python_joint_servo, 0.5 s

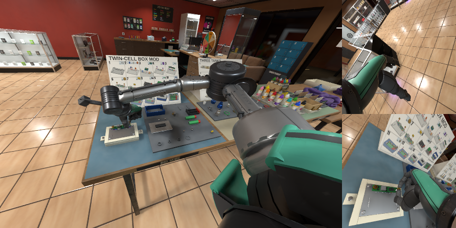R joints 111 44 -108 110 58 -93 111, 532 -194 42, 3 -5 -100, 72 -69 6, 0, tips 18 36 106, 19 56 107, 7 45 64, -10 42 57, -22 42 52. L joints 109 68 -60 106 69 -112 58, 477 359 298, 0 0 -100, -85 -53 0, 96, tips 15 12 123, 21 -106 124, 4 -106 125, -13 -107 122, -28 -104 102. Torso joints 233. Base. Head -40 30. Camera 130 -59 400, 59 -56 -59, -64 -76 9
right.servo_j([1.938, 0.760, -1.886, 1.929, 1.018, -1.629, 1.941])
right.gripper.move(0.000)
right.move_thumb(0.018, 0.036, 0.106)
right.move_index(0.019, 0.056, 0.107)
right.move_middle(0.007, 0.045, 0.064)
right.move_ring(-0.010, 0.042, 0.057)
right.move_little(-0.022, 0.042, 0.052)
left.servo_j([1.899, 1.181, -1.051, 1.852, 1.197, -1.949, 1.008])
left.gripper.move(0.096)
left.move_thumb(0.015, 0.012, 0.123)
left.move_index(0.021, -0.106, 0.124)
left.move_middle(0.004, -0.106, 0.125)
left.move_ring(-0.013, -0.107, 0.122)
left.move_little(-0.028, -0.104, 0.102)
torso.move(0.233)
base.move(0.000, 0.000, 0.000)
head.move(-0.704, 0.522)

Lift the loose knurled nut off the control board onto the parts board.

right.servo_j([2.025, 0.967, -1.926, 2.115, 0.976, -1.498, 1.658])
right.move_thumb(0.018, 0.039, 0.104)
right.move_index(0.019, 0.053, 0.106)
right.move_middle(0.007, 0.044, 0.065)
right.move_ring(-0.011, 0.042, 0.056)
right.move_little(-0.021, 0.042, 0.051)
